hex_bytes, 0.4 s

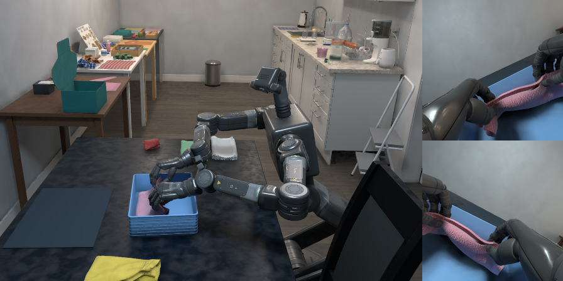R -192 790 1481, -39 87 -30, -89 -44 -9, 1, tips 18 43 122, 22 59 126, 3 59 125, -13 53 122, -28 54 109. L -175 789 1341, -45 87 21, 89 44 10, 3, tips 17 -41 123, 20 -59 126, 4 -59 126, -12 -51 122, -28 -52 109. Base. Camera 1632, 1 37 93, 100 -2 0

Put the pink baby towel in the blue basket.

7D968E88597C80086DFFF8008008008008008008008008008008008008008008007E597B8896817F379AFFF800800800800800800800800800800800800800800800800800800
